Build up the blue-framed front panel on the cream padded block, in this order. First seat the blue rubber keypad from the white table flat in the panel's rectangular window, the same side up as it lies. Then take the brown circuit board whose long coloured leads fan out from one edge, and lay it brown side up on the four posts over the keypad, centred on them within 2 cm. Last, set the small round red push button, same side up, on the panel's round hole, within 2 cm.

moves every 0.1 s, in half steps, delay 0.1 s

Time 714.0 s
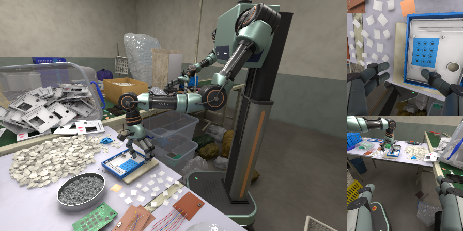C521 R508562527451546426415491551126t500425646i512574647m488574647e595502614 L474604391519597485422524557063t500541640i512460641m488461641e542542408

hold
hold
hold
L505474498499502508500
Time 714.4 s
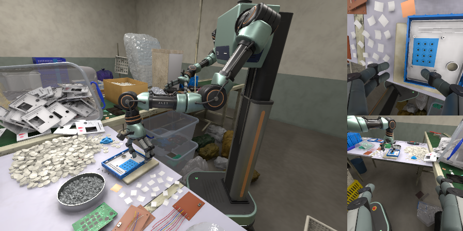C521 R508562527451546426415491551126t500425646i512574647m488574647e595502614 L474603391519597485422525557063t500541640i512460641m488461641e541542408

L511452494497502518500
L527452481494504530500
L542462467490506539500
L558478454486508544500
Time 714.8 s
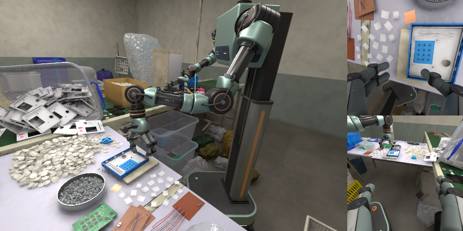C521 R508562527451546426415491551126t500425646i512574647m488574647e595503614 L475596389507598482420516558063t500541640i512460641m488461641e551545405

L568490444482510544500
L573498437480510539500
L577502434481508531500
L577502432487506516500
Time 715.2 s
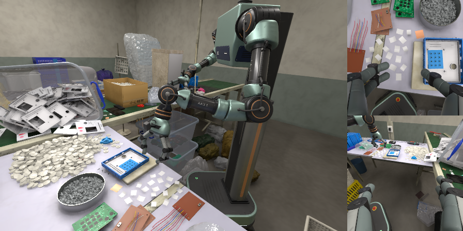C521 R509562527451546426415491551126t500425646i512574647m488574647e595503614 L488593377476592471422499562063t500541640i512460641m488461641e581547390

L576500432493504501500
L571500432503504488500
L569502433514504477500
L565506436524504469500
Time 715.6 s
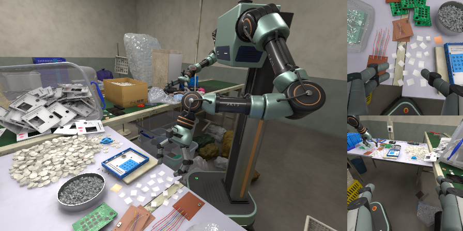C521 R509562527451546426415491551126t500425646i512574647m488574647e595503614 L504594363471590467424499565063t500541640i512460641m488461641e598528366

L563516437534504464500
L551528443537502468500
L533546457534502475500
L519556480525502482500
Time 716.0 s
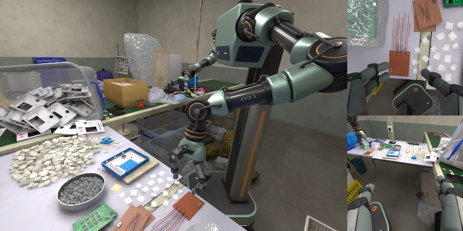C521 R508562527451546426415491551126t500425646i512574647m488574647e595503614 L517598350492599488426502568063t500541640i512460641m488461641e592504349

L510556496
L504536502503500499500
L502516501500500500500
hold
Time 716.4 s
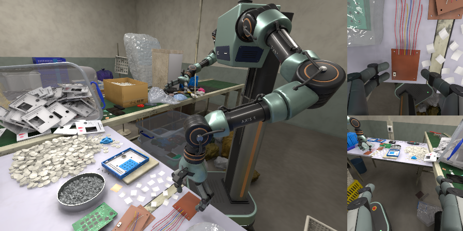C521 R508562527451546426415491551126t500425646i512574647m488574647e595503614 L519608348500600500427500568063t500541640i512460641m488461641e592517356

hold
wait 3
L501498503
hold
hold
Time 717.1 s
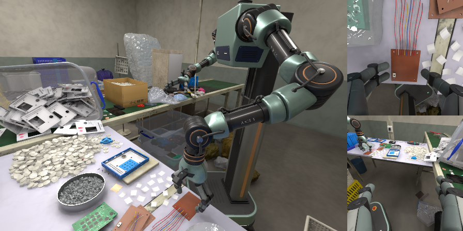C521 R508562527451546426415491551126t500425646i512574647m488574647e595503614 L519609348500600499427500568063t500541640i512460641m488461641e592518357

hold
L500502500502500501500
L501506498503500503500
L500508496505500504500
L500508496
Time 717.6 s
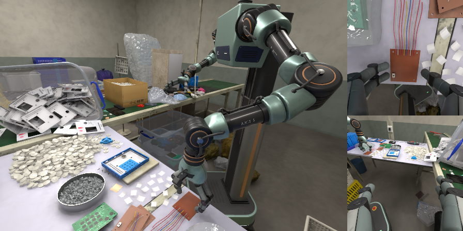C521 R508562527451546426415491551126t500425646i512574647m488574647e595503614 L519610348499600500427499568063t500541640i512460641m488461641e592519357

L500510500
L502510501
L501510503
L502510501
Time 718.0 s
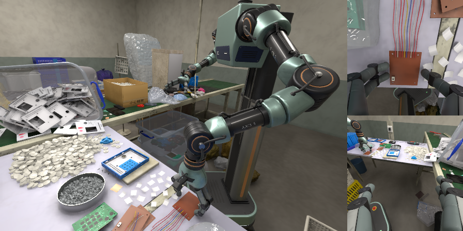C521 R508562527451546426415491551126t500425646i512574647m488574647e595503614 L519612347498600502427497568063t500541640i512460641m488461641e592520358

L502510501
L502498501
hold
hold
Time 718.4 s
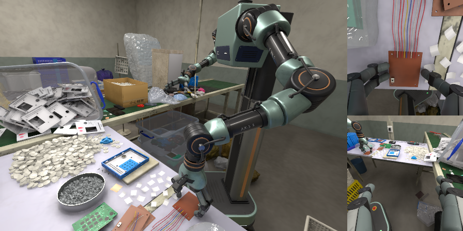C521 R509562528451546426415491551126t500425646i512574647m488574647e595503614 L519613348498600501427498569063t500541640i512460641m488461640e591522359

hold
hold
hold
L500504500502500501500
L502510501
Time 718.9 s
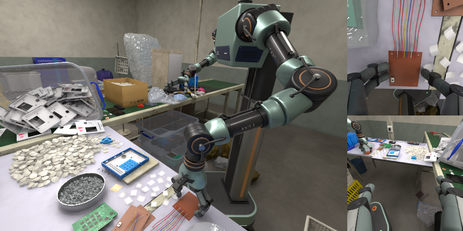C521 R508562527451546426415491551126t500425646i512574647m488574647e595503614 L519613348498600502427497568063t500541640i512460641m488461641e592521359

L502510501
Lm500499501
hold
hold
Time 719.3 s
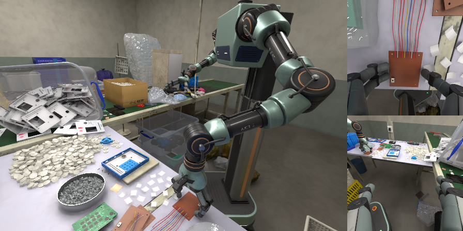C521 R509562528451546426415491551126t500425646i512574647m488574647e595503614 L519613347498600501427498569063t500541640i512461640m488461640e591522360

L500512500t500496495i500505493m500505493
L500516500t500495493
L500518500t500495494i500506494
L503514499t500497496i500505495m500499500
Lt500497498i500501499
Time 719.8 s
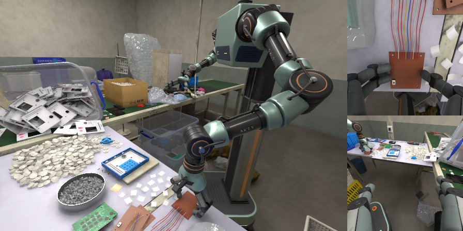C521 R508562528451546426415491551126t500425646i512574647m488574647e595503614 L519615348498600502427497569054t500537633i512466633m488466633e591523361

Lt500497503i500503499m500503499
Lt500493503i500507498m500506498
Lt500488500i500510496m500510496
L505510498
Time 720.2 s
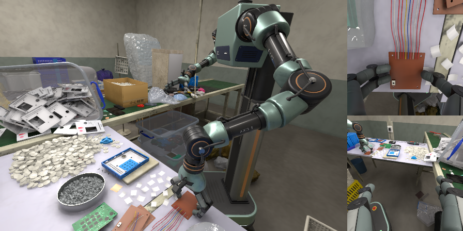C521 R509562528451546426415491551126t500425646i512574647m488574647e595503614 L519615348497600502427497569057t500539634i512465633m488465633e591524361

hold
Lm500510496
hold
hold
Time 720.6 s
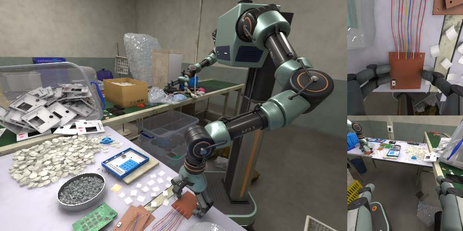C521 R509562528451546426415491551126t500425646i512574647m488574647e595503614 L519615348496600503427495568056t500539635i512465632m488466632e591523360

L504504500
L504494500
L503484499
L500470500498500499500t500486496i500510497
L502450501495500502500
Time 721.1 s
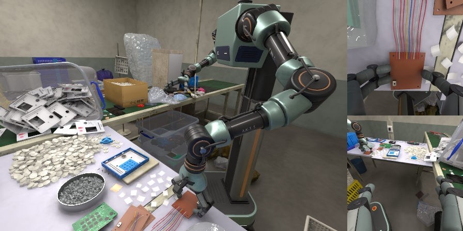C521 R508562527451546426415491551126t500425646i512574647m488574647e595503614 L519614347497600503427496568056t500540636i512466631m488467631e592521359

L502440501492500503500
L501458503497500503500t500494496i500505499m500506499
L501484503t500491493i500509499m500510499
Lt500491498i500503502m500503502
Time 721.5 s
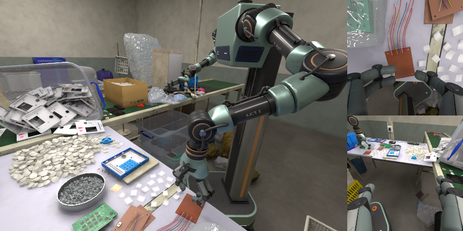C521 R509562527451546426415491551126t500425646i512574647m488574647e595503614 L519604347495600499427497568034t500526631i512476628m488475629e593510352

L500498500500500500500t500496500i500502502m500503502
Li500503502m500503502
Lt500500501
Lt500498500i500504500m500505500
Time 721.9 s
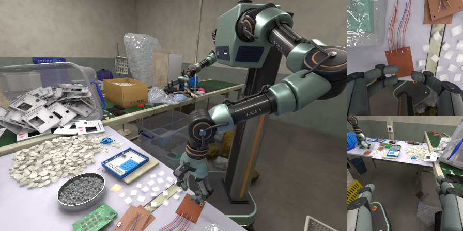C521 R508562527451546426415491551126t500425646i512574647m488574647e595503614 L519604347495600500427497568023t500520629i512480630m488480630e592509352

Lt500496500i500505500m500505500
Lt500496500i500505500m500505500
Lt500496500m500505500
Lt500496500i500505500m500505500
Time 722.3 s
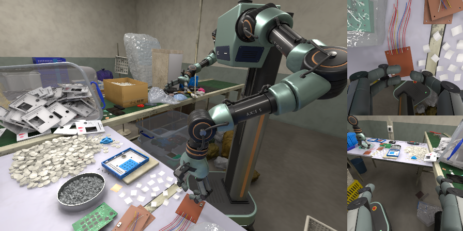C521 R508562527451546426415491551126t500425646i512574647m488574647e595503614 L519604347495600500427497568014t500517630i512485630m488486631e593509352

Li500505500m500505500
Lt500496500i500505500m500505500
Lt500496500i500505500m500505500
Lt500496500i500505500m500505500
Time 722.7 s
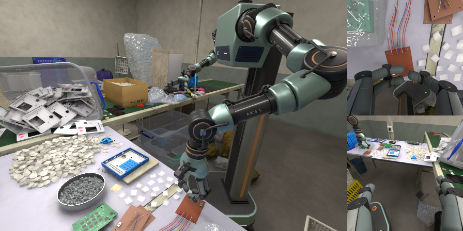C521 R508562527451546426415491551126t500425646i512574647m488574647e595503614 L519604347495600500427497568005t500513630i512491630m488491631e593509352

L503502499500494500500t500507499i500491500m500490500
L506512492502482496500t500516500i500484500m500480500
L507520488502472494500t500523501i500477502m500473502
L507524488500468494500t500521508i500476509m500476509
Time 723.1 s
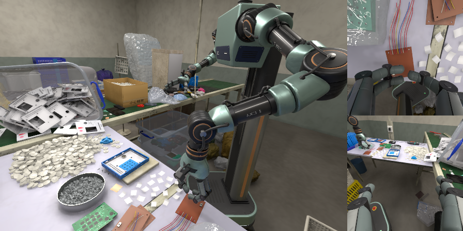C521 R508562527451546426415491551126t500425646i512574647m488574647e595503614 L519605347496600500423497564013t500517630i512487630m488487631e592511353

L506518492500474496500t500517509m500485508
L504508495t500510508m500491507
L503500499500496500500i500494503m500495503
hold
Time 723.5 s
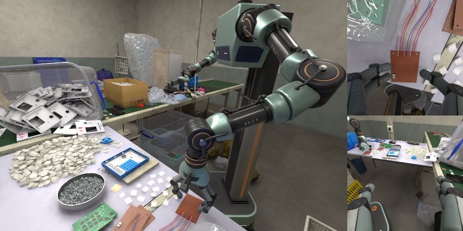C521 R508562527451546426415491551126t500425646i512574647m488574647e595503614 L520609345500600500413500550058t500539638i512464639m488463639e592516356

hold
hold
hold
L502500501
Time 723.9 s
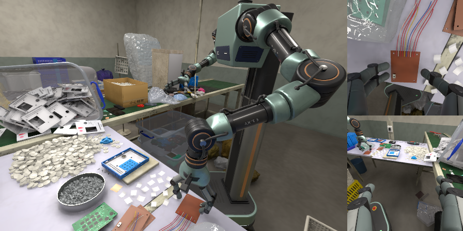C521 R508562527451546426415491551126t500425646i512574647m488574647e595503614 L520609345500600500413500549063t500541640i512461641m488460641e592516356

L503506499501500503500
L503510499502500505500
L503510499
L502510501
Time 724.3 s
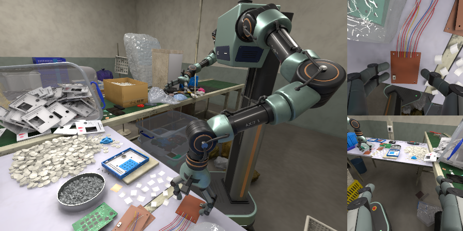C521 R508562527451546426415491551126t500425646i512574647m488574647e595503614 L521610344499600501413498549063t500541640i512461641m488460641e592517356

L500510500
L502510501
L502510501
L500510500
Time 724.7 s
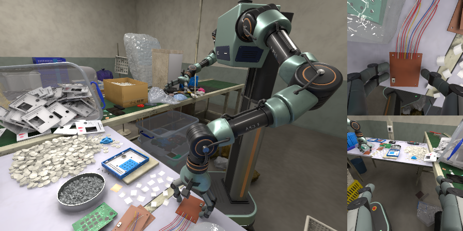C521 R508562527451546426415491551126t500425646i512574647m488574647e595503614 L521613344498600501413497549063t500541640i512461641m488460641e592519357

L502498501
Lm500500501
hold
hold
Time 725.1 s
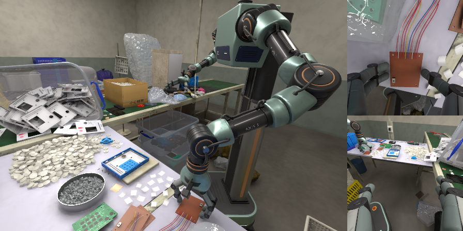C521 R508562527451546426415491551126t500425646i512574647m488574647e595503614 L521613344498600501413498549063t500541640i512460640m488460641e592519358

hold
hold
L500506500
L499512502
hold
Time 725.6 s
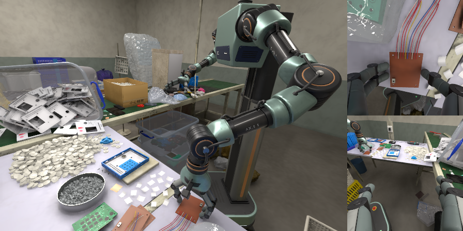C521 R508562527451546426415491551126t500425646i512574647m488574647e595503614 L521613344498600501413498549063t500541640i512460640m488460640e592520358

L500510500i500500501m500501501
hold
hold
L500512500t500498498i500505495m500506495
L500514500t500495493i500506493m500507493
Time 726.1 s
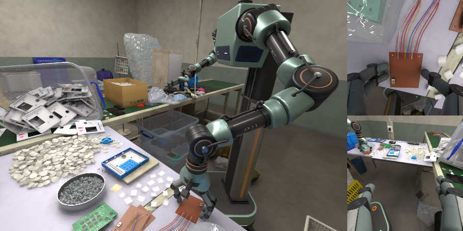C521 R509562528451546426415491551126t500425646i512574647m488574647e595503614 L521613345499600500413499549064t500541640i512460640m488459640e591521359

L500518500
L503516497i500505494m500504494
Lt500497498i500505497m500505497
Lt500498502i500501500m500501500
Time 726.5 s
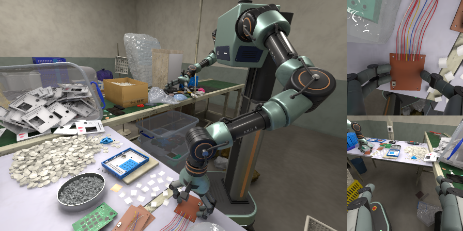C521 R508562528451546426415491551126t500425646i512574647m488574647e595503614 L520615345497600501413497549055t500538633i512466633m488466632e591522359

Lt500497505i500503500m500503500
Lt500492504i500505500m500505500
Lt500489502i500508498m500508498
hold
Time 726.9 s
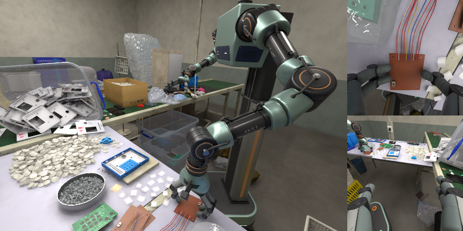C521 R509562528451546426415491551126t500425646i512574647m488574647e595503614 L520615345496600502413496550056t500539636i512465633m488465633e592521359

Lt500487496i500510495m500510495
Lm500510496
Li500510496
L505508498
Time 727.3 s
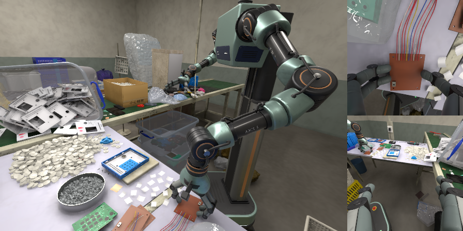C521 R509562528451546426415491551126t500425646i512574647m488574647e595503614 L520615345496600502413495549056t500539635i512466632m488466632e592521359

L505504498
L505502498
L505498498
L504496500
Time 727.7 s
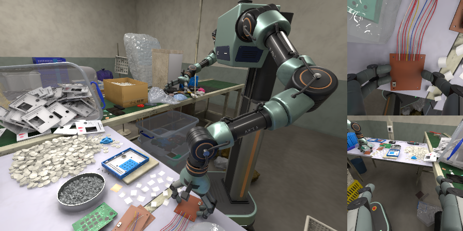C521 R508562527451546426415491551126t500425646i512574647m488574647e595503614 L520615345496600502413496549056t500540635i512466632m488466631e592521359

L503492499i500508498m500508498
L502486501
L502482501
L502476501
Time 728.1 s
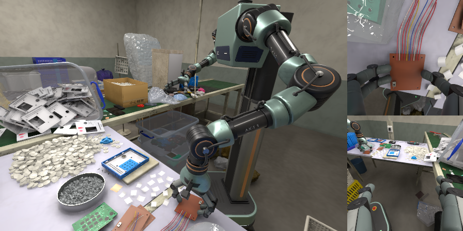C521 R508562527451546426415491551126t500425646i512574647m488574647e595503614 L521613345497600501413497549056t500540636i512466632m488466632e592520358

L500474500
L500482500
L500492500
hold
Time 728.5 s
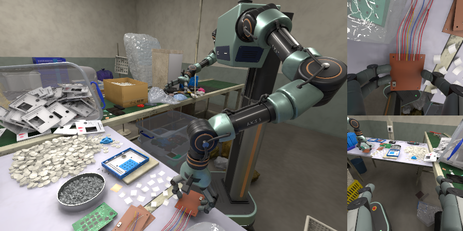C521 R508562527451546426415491551126t500425646i512574647m488574647e595503614 L520609344497600501413497549056t500540636i512466632m488466632e592515355

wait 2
L498478504
L493454508497502501500
L478434517488512508500
L464426531481522516500
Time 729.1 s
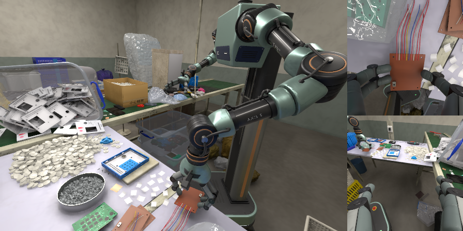C521 R508562527451546426415491551126t500425646i512574647m488574647e595503614 L520605345497600500413497550056t500540636i512466632m488466632e592510352

L450422542477526519500t500486495i500507499m500507499
L443424550480526518500
L435436553482526517500
L429452551488522514500
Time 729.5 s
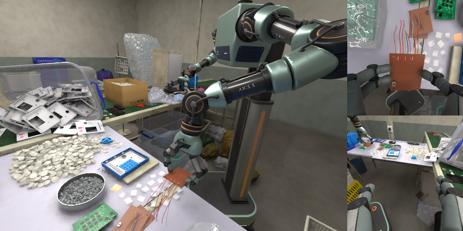C521 R508562527451546426415491551126t500425646i512574647m488574647e595503614 L509589353484598487424496564056t500539635i512466632m488466632e588496346

L429474551493514512500
L432490550499508508500
L429500553504502506500
L421504556508494501500
